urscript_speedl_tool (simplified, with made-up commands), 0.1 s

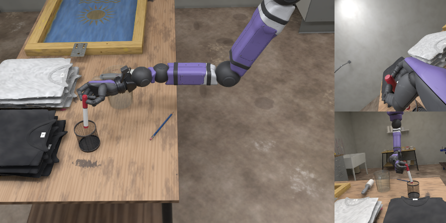R -317 825 846, -50 15 -86, -87 -1 50, 0, tips 18 33 104, 19 62 105, 7 32 74, -8 29 68, -17 31 59. Base. Camera 1879, -2 72 70, 100 3 0

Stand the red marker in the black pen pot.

speedl(in_tool([-0.136, -0.010, 0.022, -0.01, 0.10, -0.05]), a=5)
rq_move(254)
set_thumb([0.000, 0.000, 0.000])
set_index([0.000, 0.000, 0.000])
set_middle([0.000, 0.000, 0.000])
set_ring([0.000, 0.000, 0.000])
set_little([0.000, 0.000, 0.000])
set_base([0.000, 0.000, 0.00])
